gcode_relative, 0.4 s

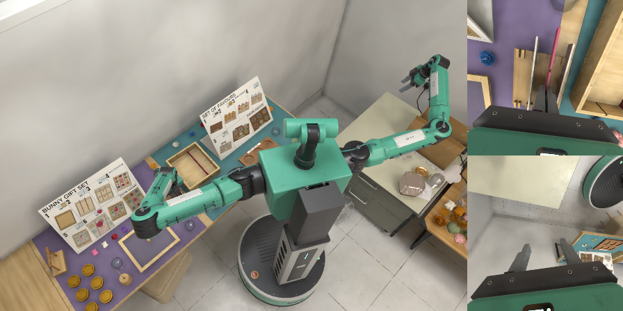R 475 -750 282, 28 36 -89, -79 61 0, 62. L 278 548 41, -1 0 -100, 45 -89 0, 2. Base. Camera -562 411 1630, 53 -11 -84, -24 -97 -2

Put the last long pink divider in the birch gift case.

T1 G91 G1 X-0.3 Y0.0 Z0.1
T2 G91 G1 X30.7 Y-19.7 Z46.4 A0.4 B-1.3 C-0.4 S0.2
